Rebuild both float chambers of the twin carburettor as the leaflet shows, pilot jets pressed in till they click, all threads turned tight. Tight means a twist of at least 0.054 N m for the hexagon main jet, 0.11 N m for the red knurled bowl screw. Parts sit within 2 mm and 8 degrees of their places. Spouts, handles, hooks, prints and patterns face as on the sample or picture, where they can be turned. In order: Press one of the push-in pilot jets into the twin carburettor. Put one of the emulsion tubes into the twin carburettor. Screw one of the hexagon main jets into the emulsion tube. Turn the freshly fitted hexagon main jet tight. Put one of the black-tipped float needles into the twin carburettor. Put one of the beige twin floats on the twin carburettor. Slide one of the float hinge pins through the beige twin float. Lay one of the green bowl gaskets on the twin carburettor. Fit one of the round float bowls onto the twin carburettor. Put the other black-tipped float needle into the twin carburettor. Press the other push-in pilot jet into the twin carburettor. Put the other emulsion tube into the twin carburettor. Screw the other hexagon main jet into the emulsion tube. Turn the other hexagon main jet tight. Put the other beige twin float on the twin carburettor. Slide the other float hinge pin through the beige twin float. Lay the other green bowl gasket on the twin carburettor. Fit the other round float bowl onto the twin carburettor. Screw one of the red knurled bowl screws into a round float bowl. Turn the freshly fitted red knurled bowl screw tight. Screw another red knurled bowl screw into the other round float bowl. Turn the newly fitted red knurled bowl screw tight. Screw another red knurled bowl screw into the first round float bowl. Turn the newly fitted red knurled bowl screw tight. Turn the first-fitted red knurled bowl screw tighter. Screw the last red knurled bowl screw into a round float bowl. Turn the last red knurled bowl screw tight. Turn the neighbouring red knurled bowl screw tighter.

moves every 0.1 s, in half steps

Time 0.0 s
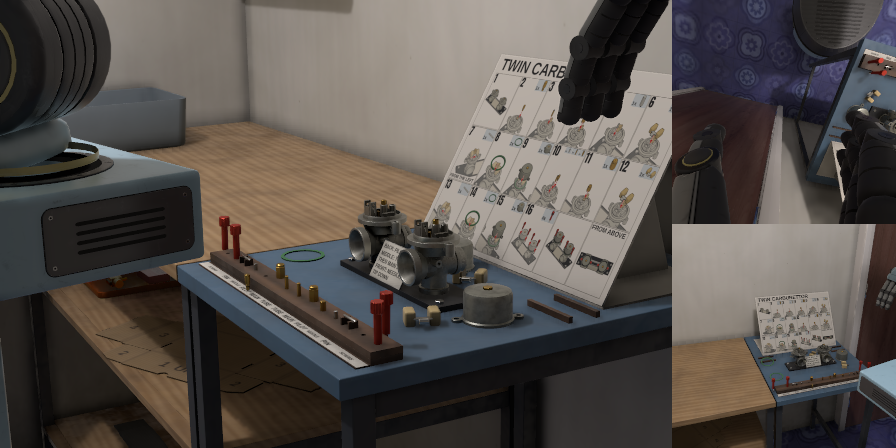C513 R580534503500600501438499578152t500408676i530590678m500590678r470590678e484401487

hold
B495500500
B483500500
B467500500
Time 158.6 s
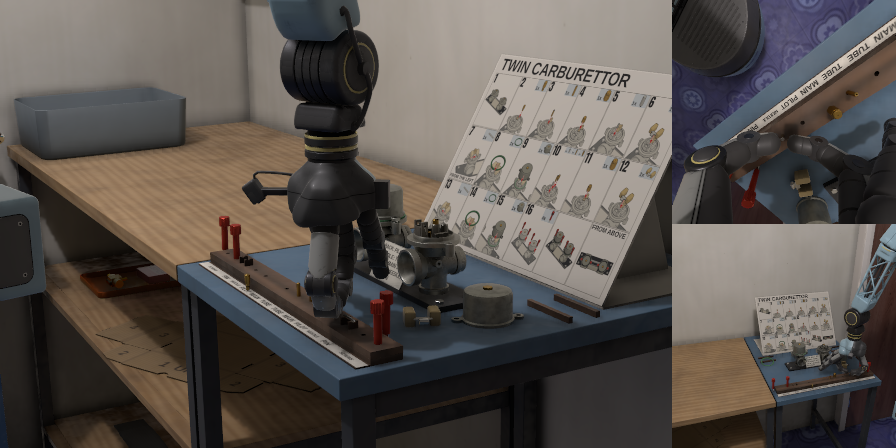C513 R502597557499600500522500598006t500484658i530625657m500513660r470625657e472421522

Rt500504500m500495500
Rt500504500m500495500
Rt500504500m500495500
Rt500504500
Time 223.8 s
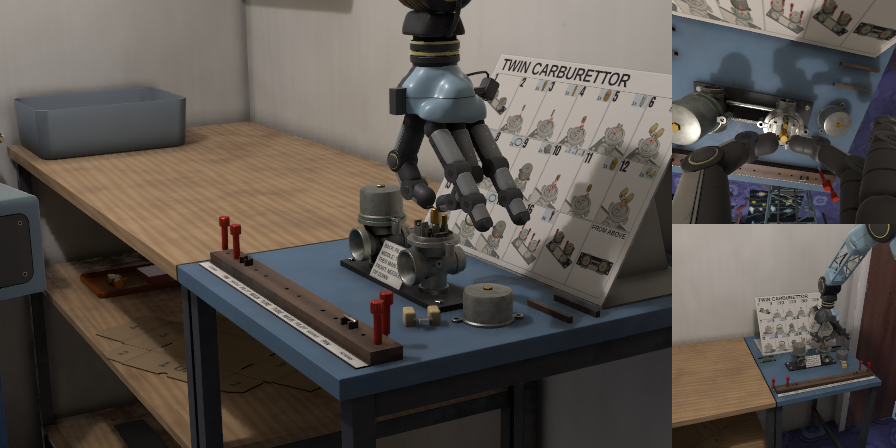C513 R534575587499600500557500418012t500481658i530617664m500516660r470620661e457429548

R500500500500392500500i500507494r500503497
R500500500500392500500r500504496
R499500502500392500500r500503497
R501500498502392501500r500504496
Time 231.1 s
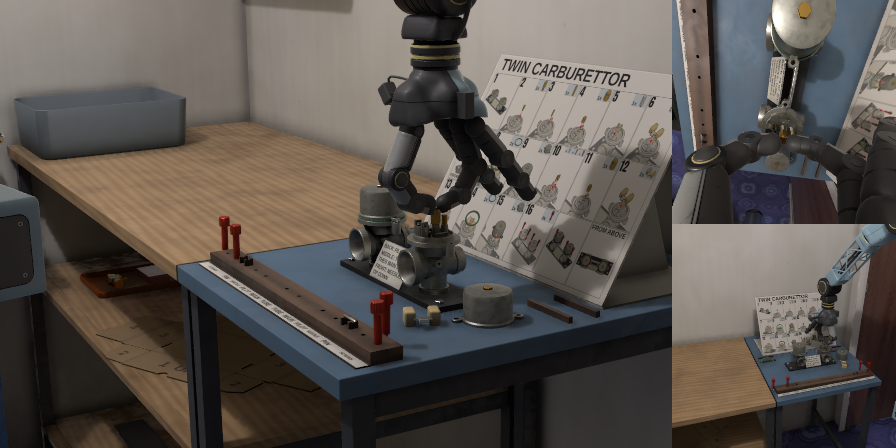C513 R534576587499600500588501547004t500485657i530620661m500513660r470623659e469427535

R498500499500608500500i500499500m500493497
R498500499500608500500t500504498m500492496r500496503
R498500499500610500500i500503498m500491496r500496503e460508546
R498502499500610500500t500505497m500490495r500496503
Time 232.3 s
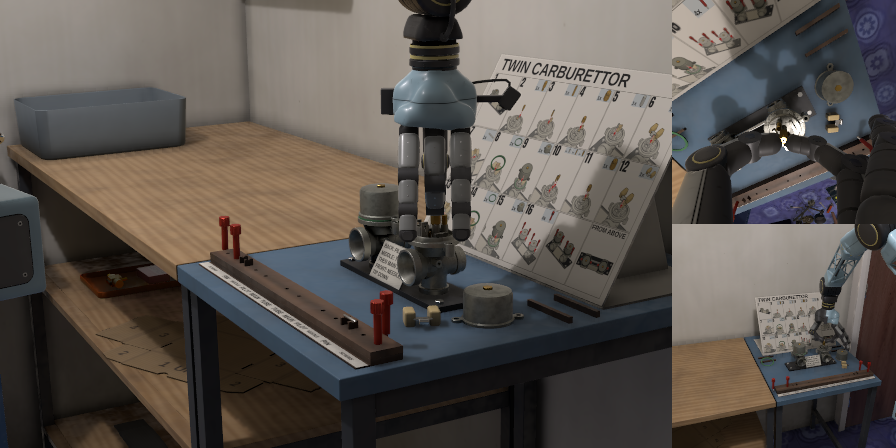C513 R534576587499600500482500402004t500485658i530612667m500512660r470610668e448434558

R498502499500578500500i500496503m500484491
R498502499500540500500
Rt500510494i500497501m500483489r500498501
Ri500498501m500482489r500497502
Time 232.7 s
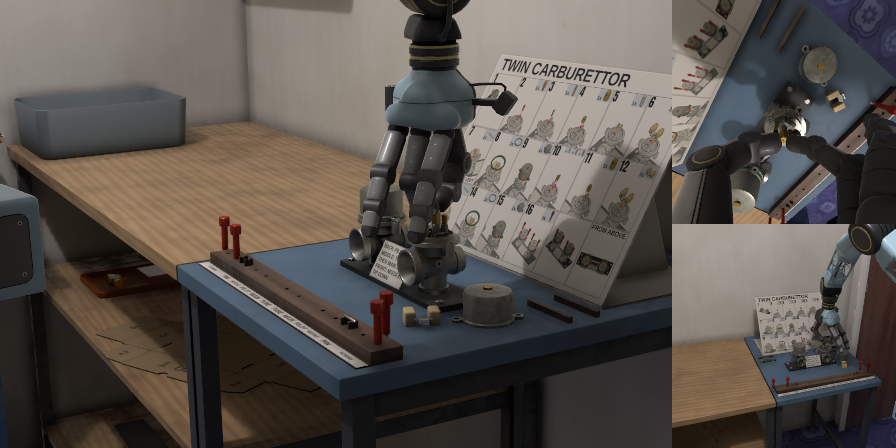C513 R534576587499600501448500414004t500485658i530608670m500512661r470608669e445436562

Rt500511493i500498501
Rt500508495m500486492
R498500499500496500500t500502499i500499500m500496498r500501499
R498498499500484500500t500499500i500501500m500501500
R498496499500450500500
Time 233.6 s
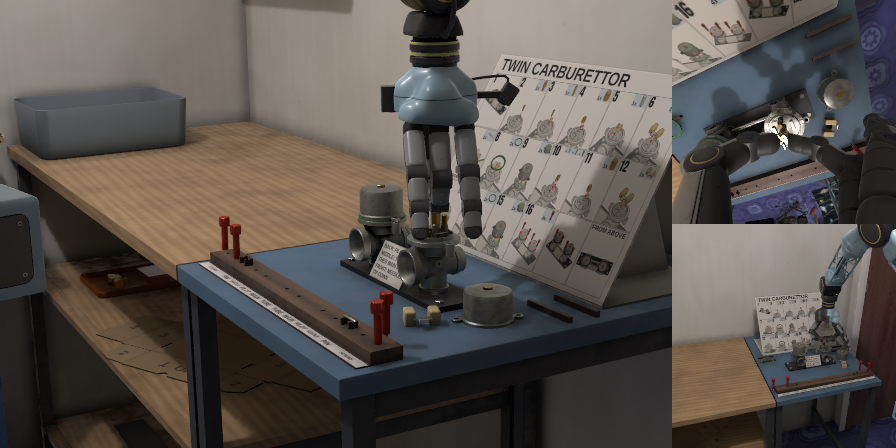C513 R534575587499600500513500401009t500483658i530610669m500515661r470612668e451431554

R500500500500396500500i500512491r500510492
R502500501500396500500i500509493
R500500500500394500500i500506495
R500500500500392500500i500503497m500500499r500505496
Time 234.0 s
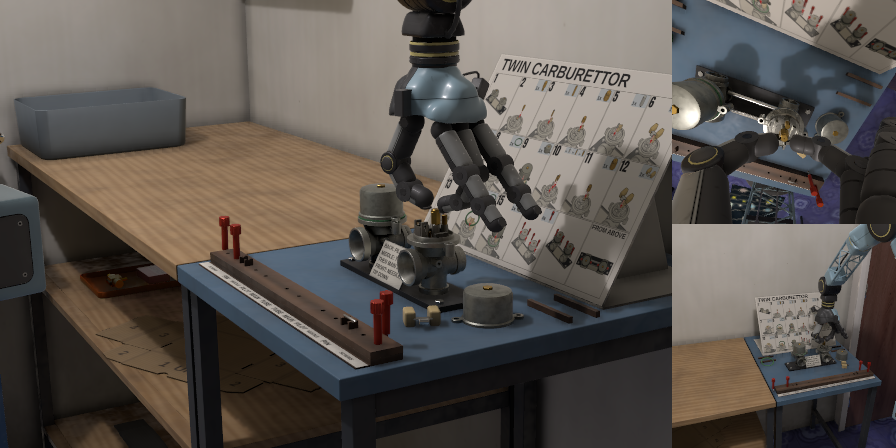C513 R534575587499600500570500429012t500482658i530622659m500517661r470617663e457428547

R500498500500390500500r500505496
R500500500502390501500i500502498r500505496
R500500500502392501500i500504497r500504496
R500500500500392500500r500503497
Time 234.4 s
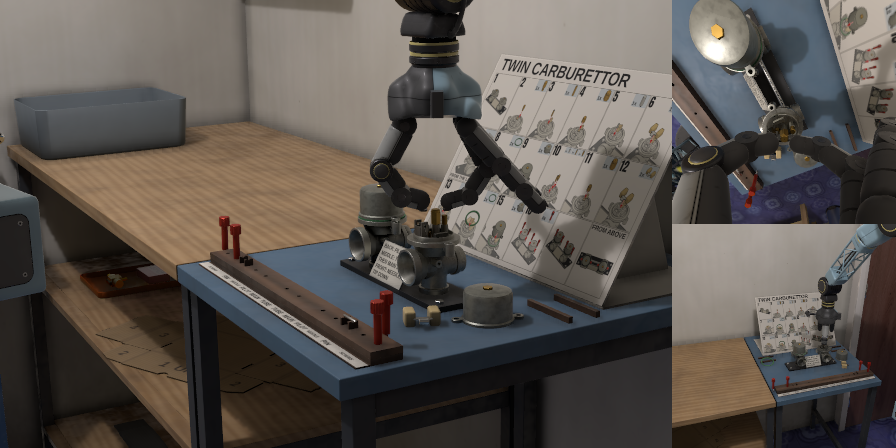C513 R534575587499600500600501507012t500481658i530623659m500517660r470622660e464426539

R500498500500392500500i500502498r500504497
R500500500500392500500
R503504499500392500500r500503497
R500508500500398500500
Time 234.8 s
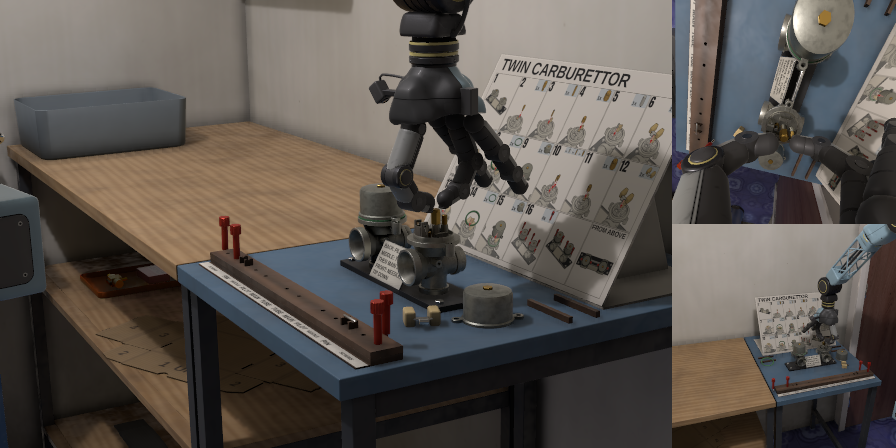C513 R534575588500600500568500573012t500481658i530625657m500517660r470624657e471426532

R500508500499434502500
R500502500499472502500
R500500500500496500500
hold
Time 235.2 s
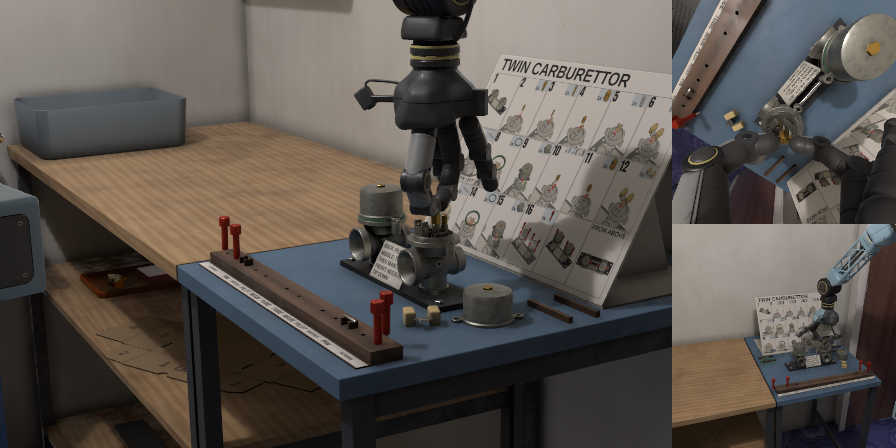C513 R534576588499600500543500590012t500481658i530625657m500517660r470625657e474427529

hold
R500500500500504500500t500503500m500497500
R500500500500508500500t500505500m500495500
R500500500500520500500
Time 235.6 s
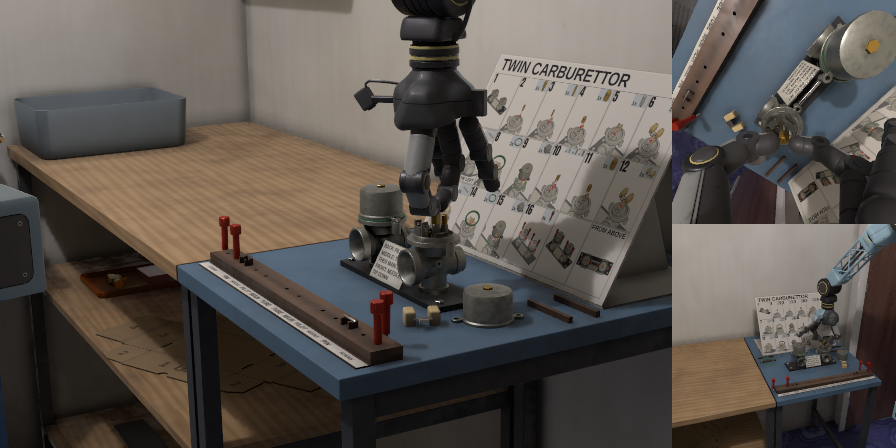C513 R534576588499600500545500589008t500483658i530625657m500515660r470625657e474427529

R500500500500536500500t500504500m500495500
R500500500500566500500t500501499m500496498r500499501
R500500500500592500500t500502498i500497503m500496497r500497503
R500500500500606500500i500495504r500495504
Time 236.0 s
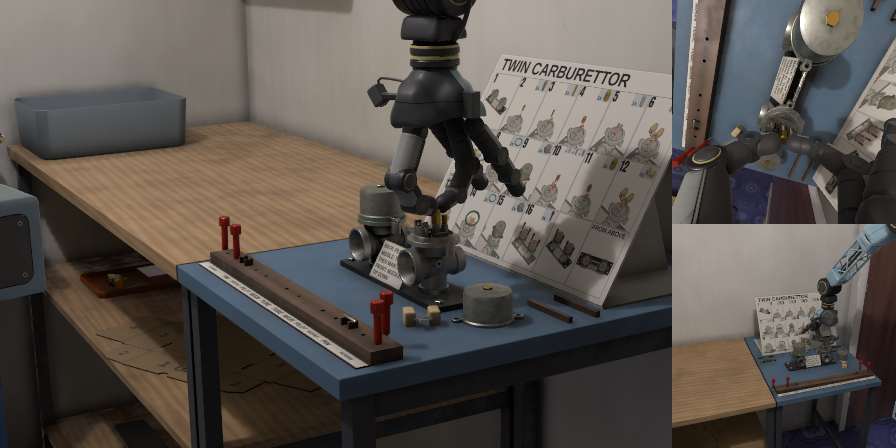C513 R534576588499600500577501563005t500484658i530624657m500513660r470624658e470426533

R498500499500608500500t500504498i500495504m500494497r500495504
R498500499500610500500m500493497r500496503
R499500497500610500500t500504498i500495504m500492497r500495504
R499502497500608500500t500504498i500495504m500492496r500495504
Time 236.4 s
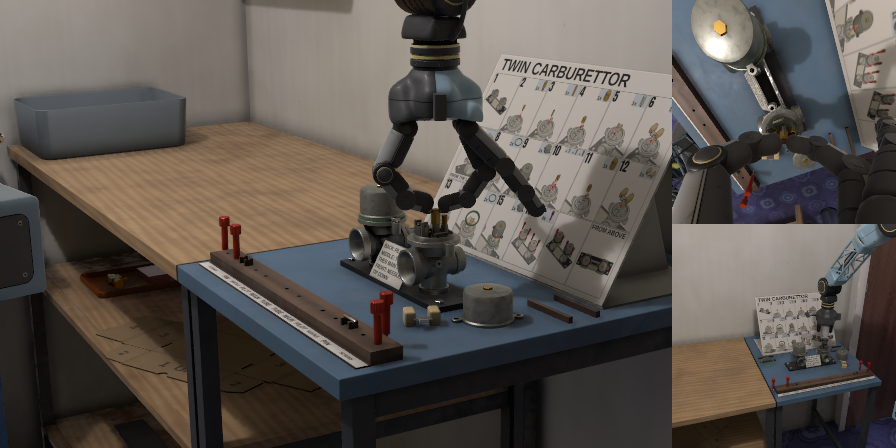C513 R534576588499600500600501502004t500485657i530619661m500513660r470619662e463427541

R499502497500608500500i500495504m500491496r500495504
R498502499500608500500t500505497i500496503m500490495
R498502499500608500500t500506497m500489494r500497502
R498502499500606500500i500497502m500488494
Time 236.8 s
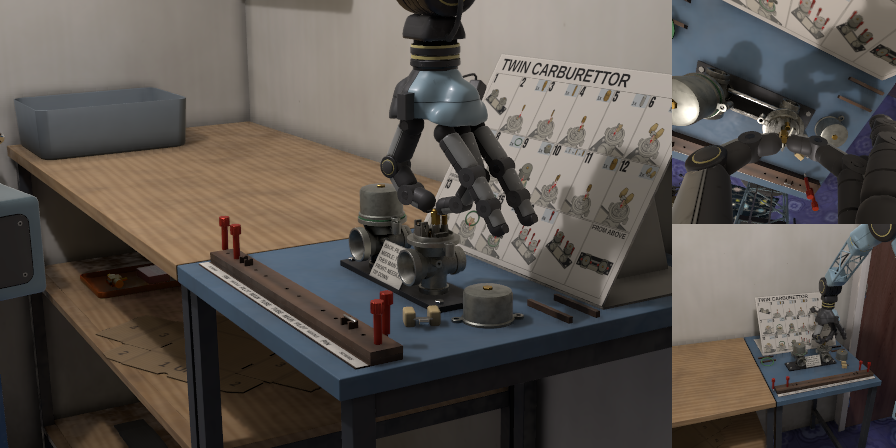C513 R534576587499600501574501433005t500485658i530614666m500513660r470614666e457429548

R500502500498604499500
R500502500498604499500t500507496i500497502m500487493r500498501e462522547
R500502500500604500500
R500502500500604500500t500508495i500497502m500486492r500498502
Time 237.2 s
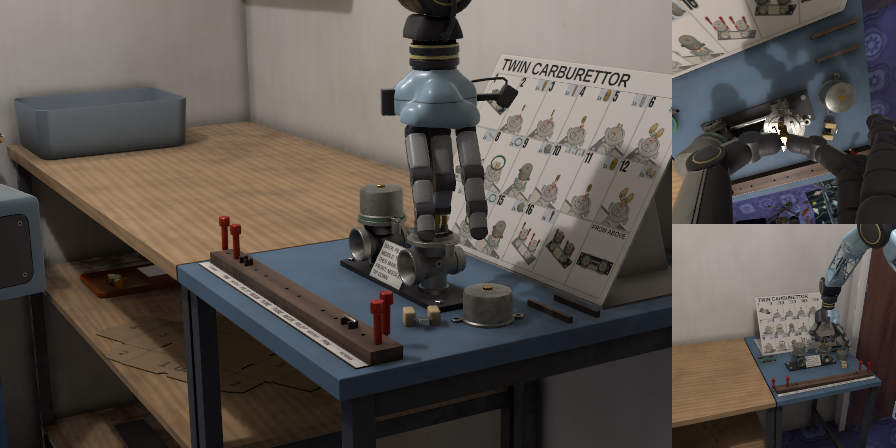C513 R534576587499600500501500400004t500485658i530611668m500513660r470610668e450432556

R498502499499604502500
R500502500499580502500t500510494i500497501m500484490r500497502
R501502498500542500500i500498501m500483490r500499500
R501502498
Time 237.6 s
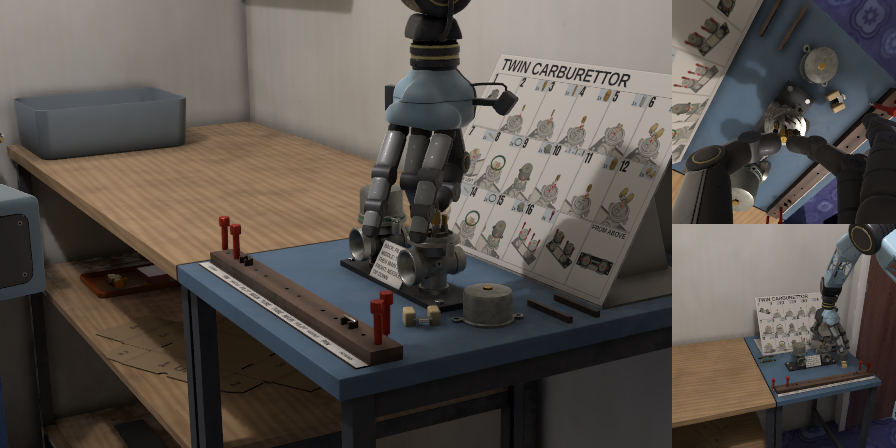C513 R534576587499600501449500414004t500485658i530607670m500513660r470608670e445436561

Rt500511493i500498501m500482489r500498501
hold
Rt500509495m500486492
Rt500503499i500501500m500496498r500501500
R501498498t500499500i500502499m500501500r500502499
R501494498
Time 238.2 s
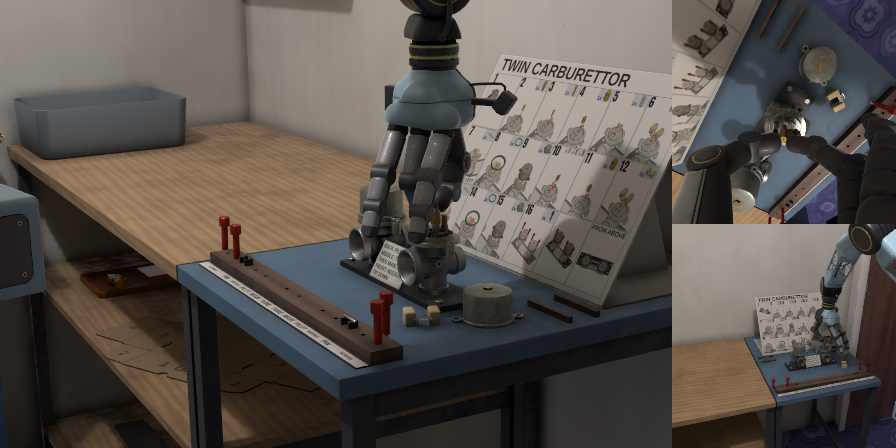C513 R534576587499600501449500414005t500484658i530607670m500512660r470608670e445436561

R501486498498498499500t500498500
R499476497498494499500i500502499m500502500r500502499
R498470493499484497500t500495500i500509494m500505500r500509494
R493472477496452492500t500492500i500513491m500508500r500512491
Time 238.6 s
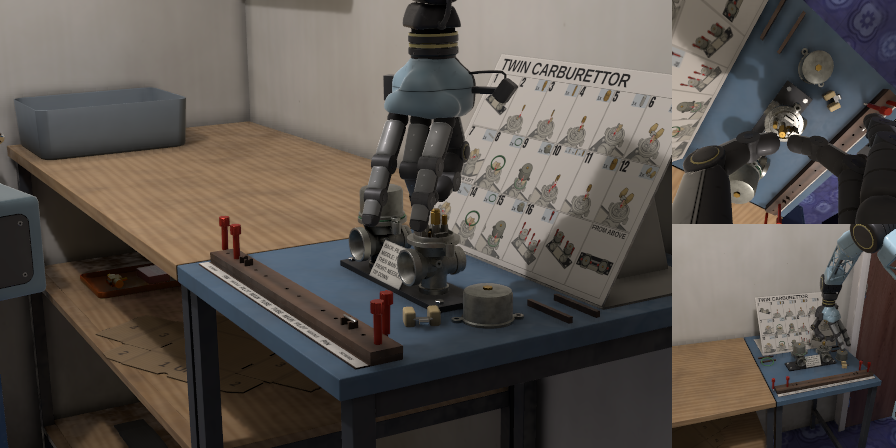C513 R534573587500600500451500413008t500483658i530608669m500514660r470610669e444433560

R488480460492422487500t500490500i500513491m500511500
R486498453493406483500t500489500i500509493m500512500
R486516451495406482500t500488501i500505496m500512500r500505496
R489526455499416483500t500488502i500503497m500511502
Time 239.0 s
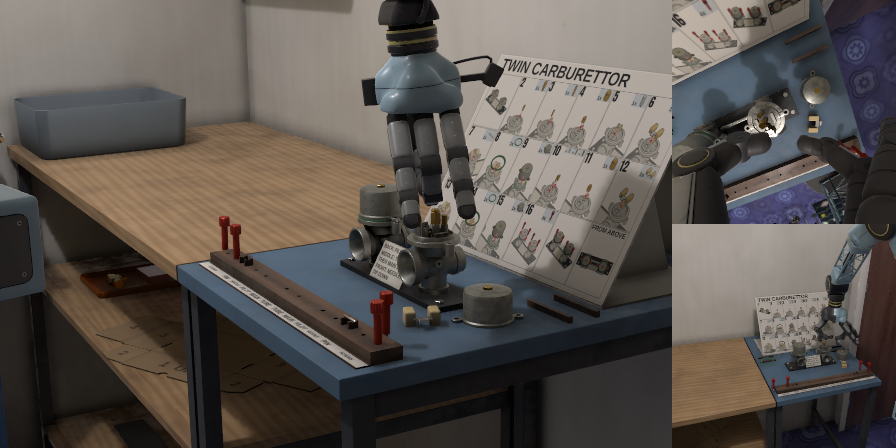C513 R531571578511599499510498400034t500471658i530623659m500528660r470618663e442424551

R489526463500428485500t500490504m500509504r500505496
R490526467502436486500r500505496
R491528470504444489500t500497502
R494524473505454491500t500499500i500503497e543484446
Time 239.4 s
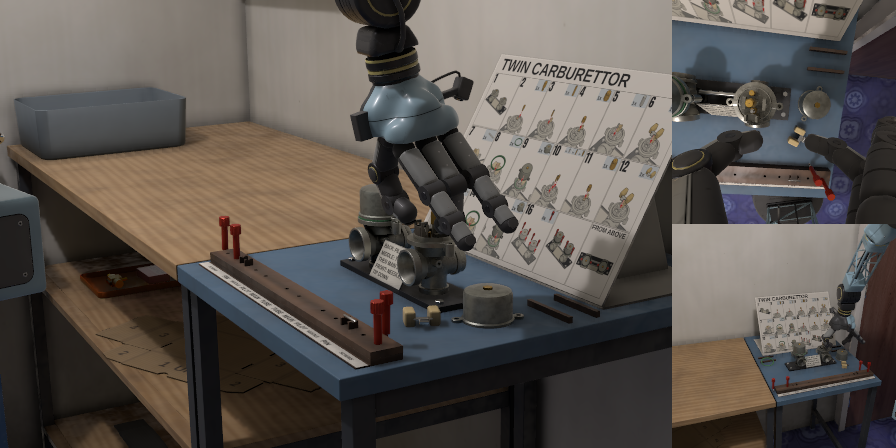C513 R529577571519598508554496416052t500461662i530620661m500536664r470623658e449418538

R497520478504462493500i500503497r500502498e539490456
R495520482504466495500e539494458
R496520480504468495500i500503497e545496452
R496522480506466496500i500503497e551498445
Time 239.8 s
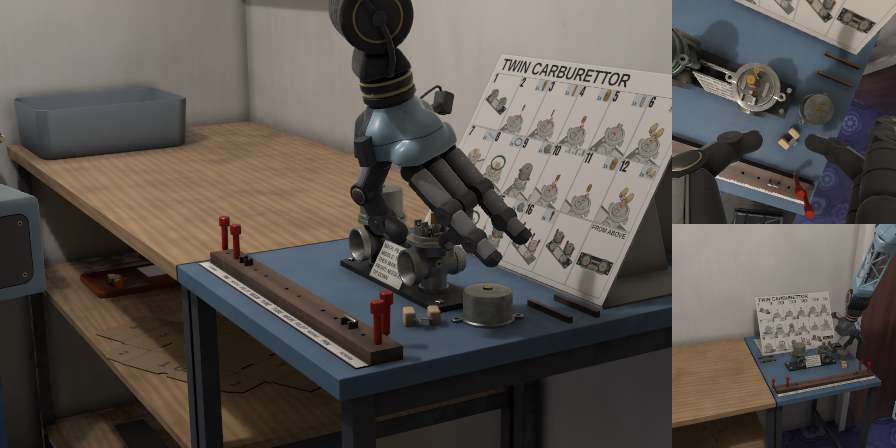C513 R529581567521597515573495432052t500461662i530619662m500537664r470623659e457416530

R495520482506466496500i500503497e555498440
R495522482505470497500i500507494
R497522482505474497500
R499524485505474497500t500499501i500508493
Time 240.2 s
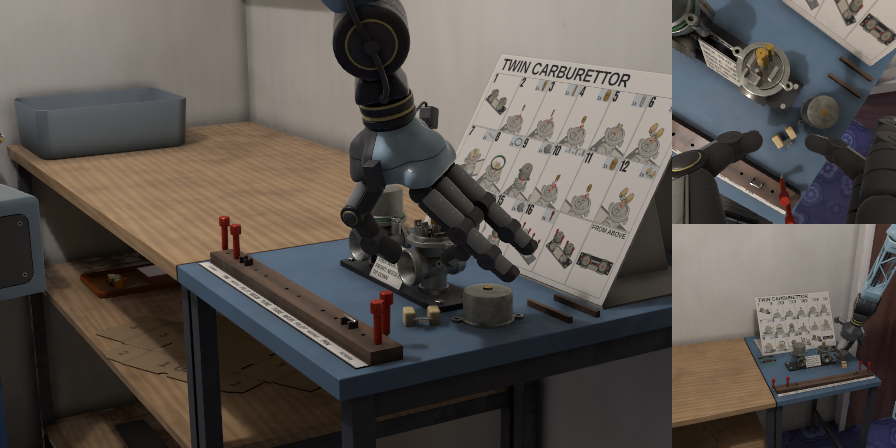C513 R528585564520596522584495447052t500461661i530620661m500537664r470623659e468417518

R499524485505474497500i500503497e561514434
R497524484505474497500
R496524486505476497500
R498526487504480499500
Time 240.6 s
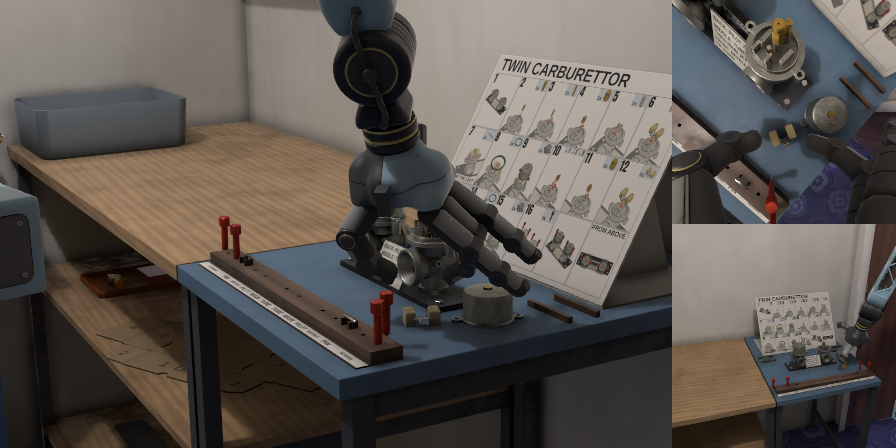C513 R527589562517594528593494463053t500460662i530624657m500537664r470623659e480420505

R500524494503486499500
R501514498502494501500
hold
hold
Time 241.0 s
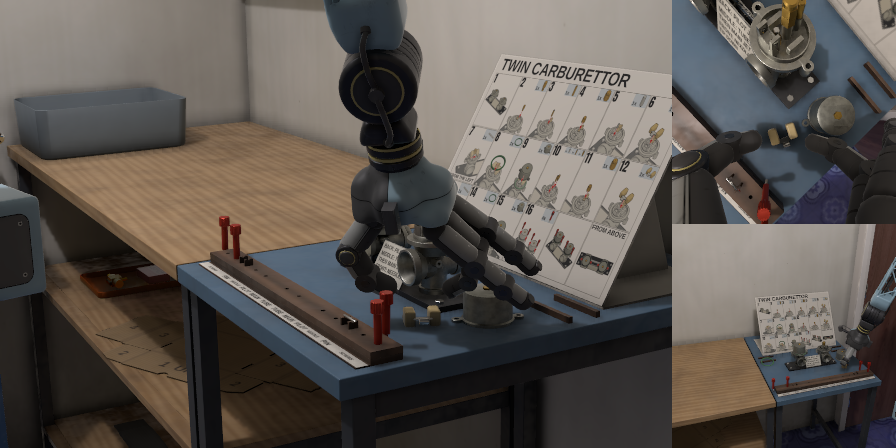C513 R527593561515594531595494470053t500460662i530625657m500537664r470623659e485423500

hold
R500506500
R501514498
R501526498
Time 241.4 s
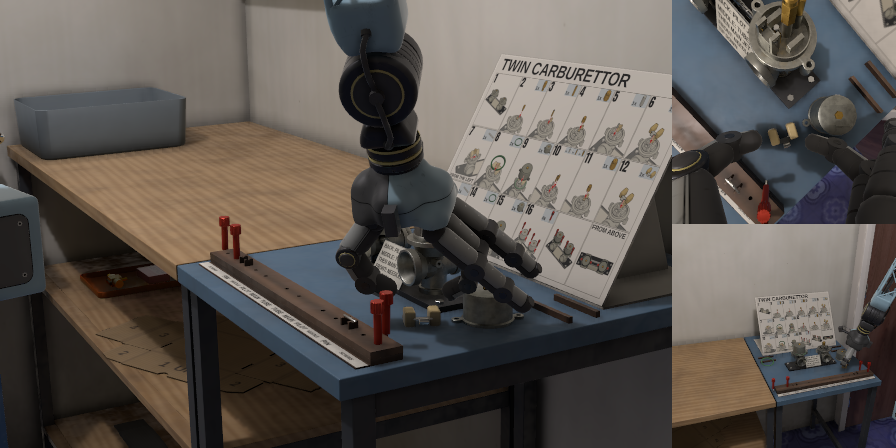C513 R527594560515594531595494470053t500460662i530625657m500537664r470623659e487424500

R500532500
R500528500
R500518500
R498510499
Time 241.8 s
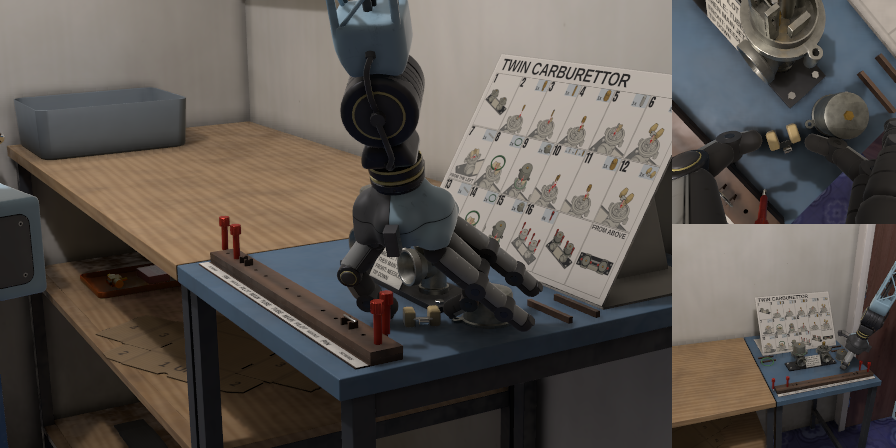C513 R527599560515594531595495470053t500460662i530625657m500537664r470623659e491428499

hold
hold
hold
Rt500504496m500497496r500502498
Rt500506496m500496496
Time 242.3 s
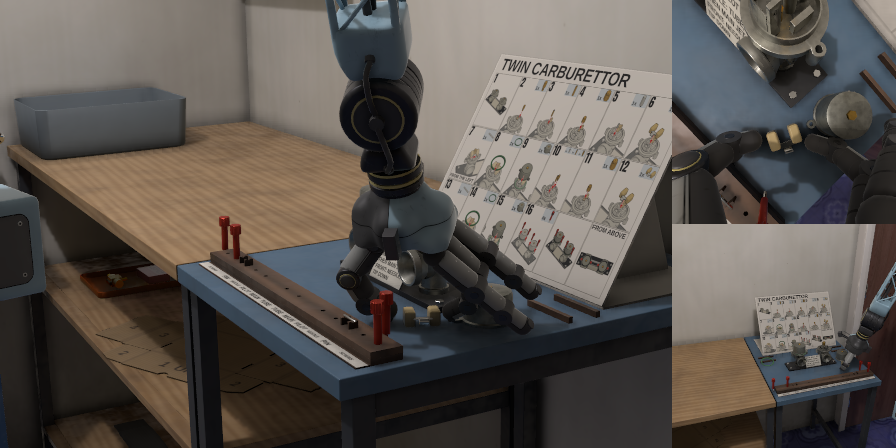C513 R527600560515594531595495470051t500461662i530625657m500536663r470623659e492429499

Rm500496497
Rm500496499
Rt500501499m500495500
Rt500501500m500495500
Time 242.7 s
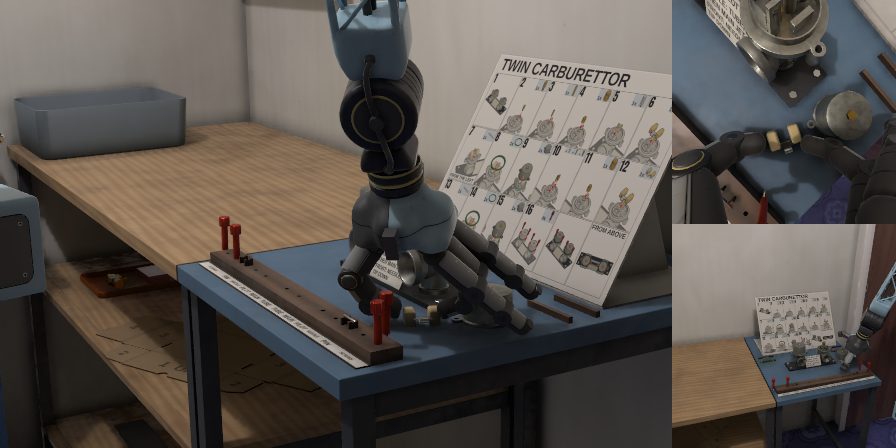C513 R527600560515594531595495470041t500466658i530625657m500531660r470622660e492429499

Rt500501500m500495500
Rt500504501m500495500
Rt500502500m500499499
Rt500503499i500498502m500497498r500502498
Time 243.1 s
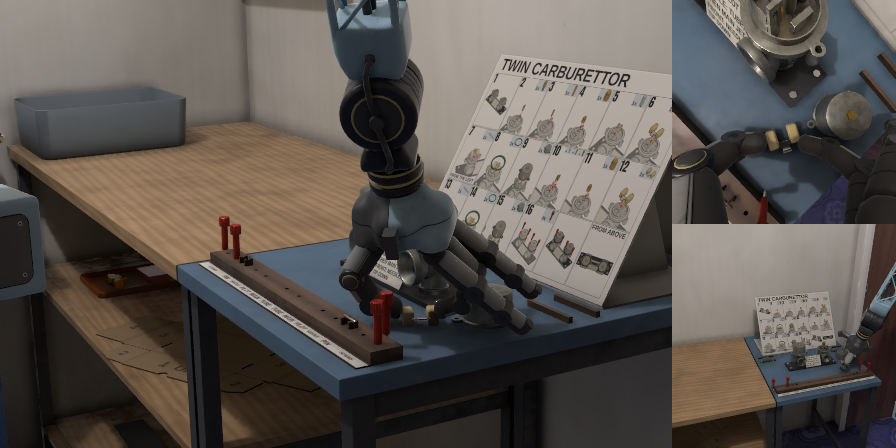C513 R527600560515594531595495470037t500467658i530625657m500528660r470622660e492429499

Rt500505498i500493506m500493497r500498501
Rt500506498m500491497r500494505
R500496500i500492506r500492506
R500492500i500492506r500494505
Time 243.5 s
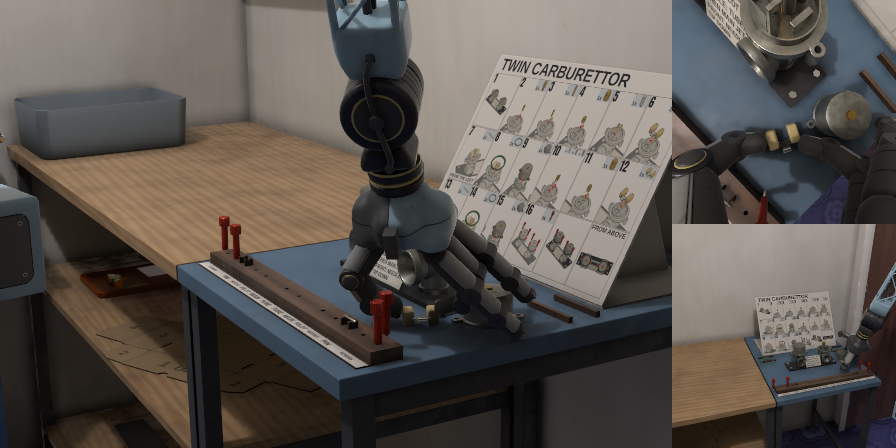C513 R527599560515594531595495470037t500467658i530617663m500528660r470612668e492428499

R500480500i500492506r500496503
R500466500i500492505r500498501
R500466500i500492505
R499480502i500492505r500499501
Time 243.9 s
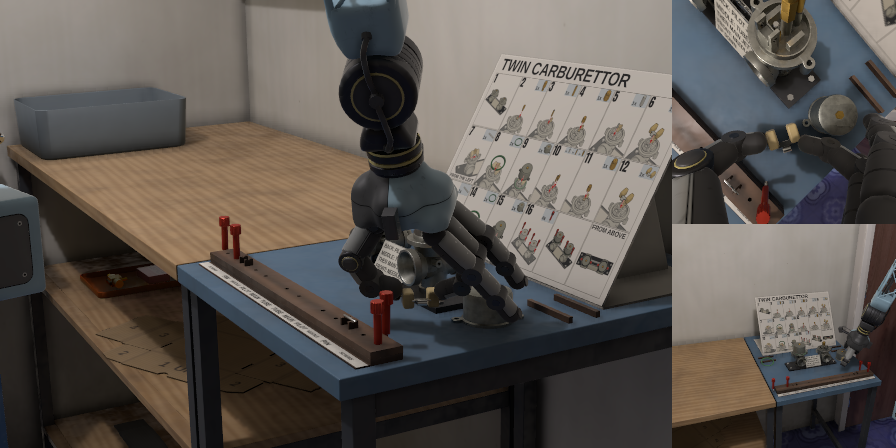C513 R527594560515594531595494470037t500467658i530608669m500528660r470608670e487424499

Ri500492505r500496502
Ri500492505
hold
R500498500i500497501r500495502
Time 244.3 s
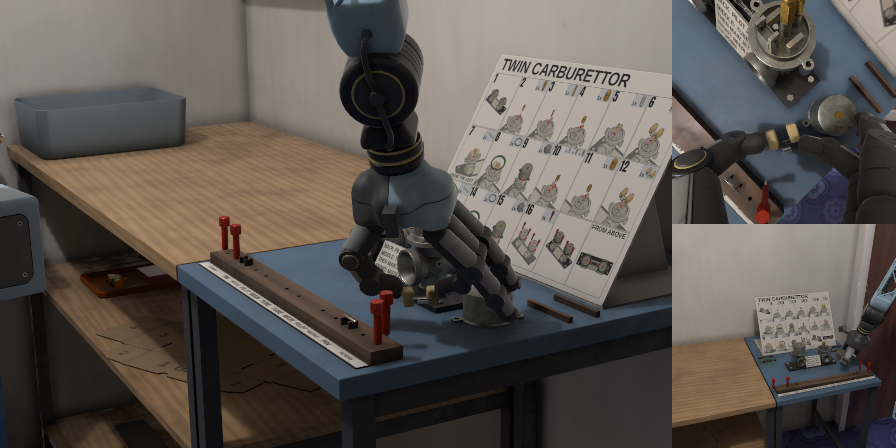C513 R527594560515594531595495470037t500467658i530599675m500528660r470604672e486424500

R501488504500506500500t500506497r500495503
R501478509500512500500r500494503
R501468517500520500500i500497501r500495502
R502466520500524500500
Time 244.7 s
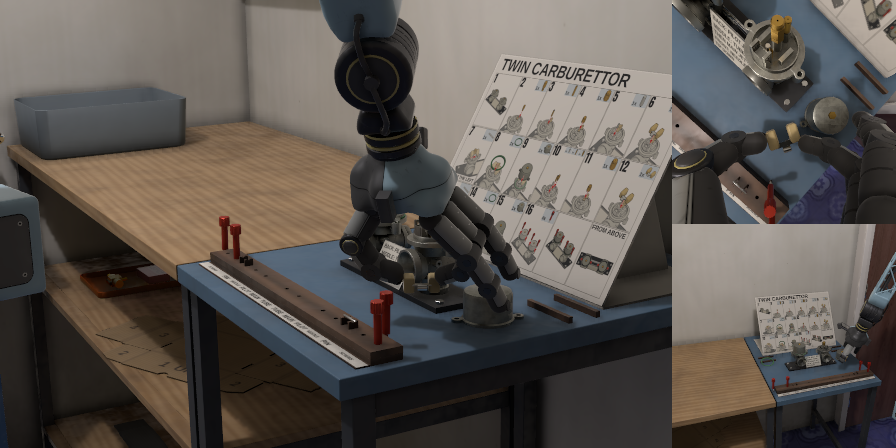C513 R527590562517594530593495463037t500467658i530597675m500528661r470598675e481421503

R503464524500528500500r500497501
R503466524500528500500
R502466526500528500500e434480563
R503470522498528499500e437484559
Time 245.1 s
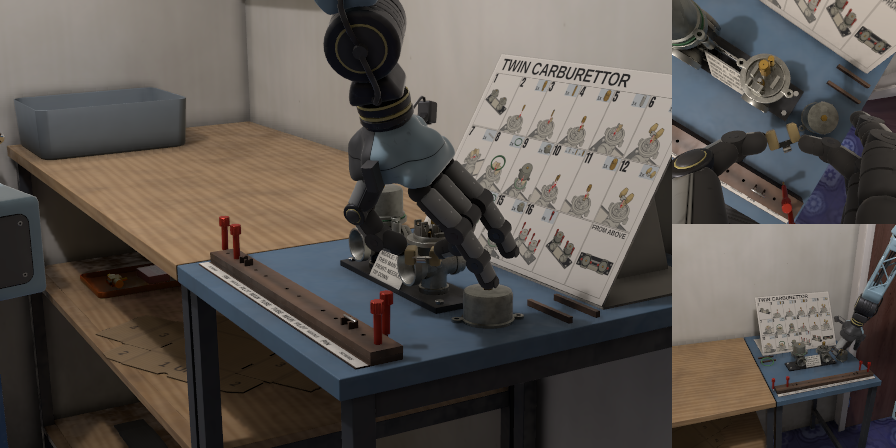C513 R528583567523594526583495444037t500467658i530595676m500528661r470595676e469416514

R503472522498528499500e437488559
R503474522500526500500e437492559
R503474524500526500500e436496561
R503474522500526500500e437498559
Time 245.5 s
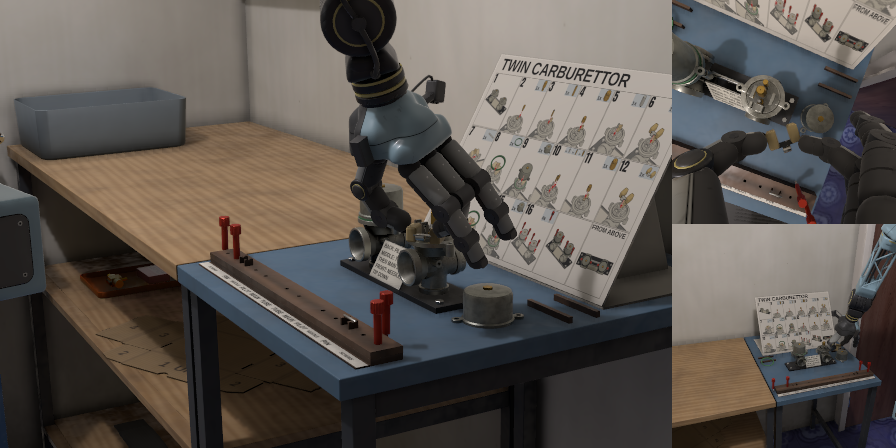C513 R529577571527594521571496430037t500467658i530595676m500528661r470595676e457414525

R503476522498528499500e437502558
R503478524498530499500
R504478527498530499500
R504478527500530500500e440512556
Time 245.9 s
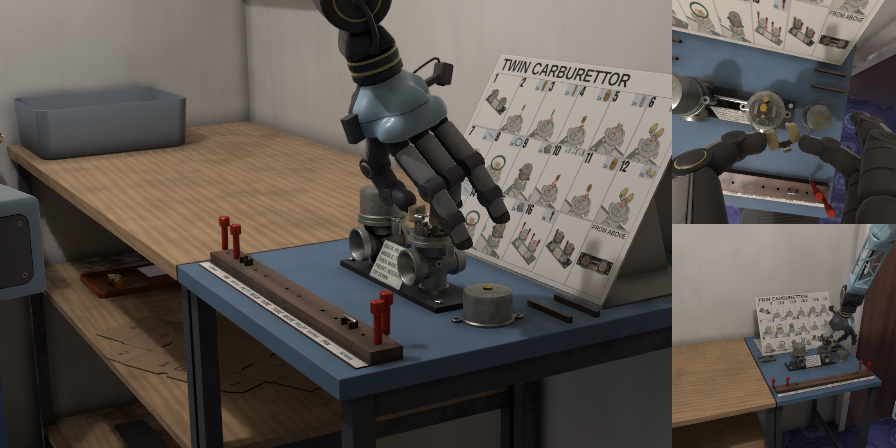C513 R530573576530594515555495417037t500467658i530595676m500528661r470595676e445415537

R504478527500532500500e447512548
R505478525500532500500e449514547
R505482531498536499500e448524557
R505494537498544499500
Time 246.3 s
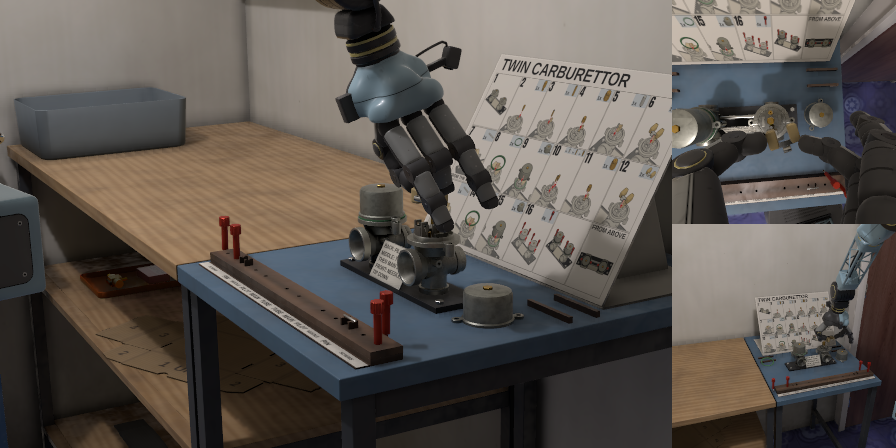C513 R531569581533594507534495406037t500467658i530595676m500528661r470595676e435418546

R507502542500550500500
R506512533501538498500
R503518518501520498500
R502518501
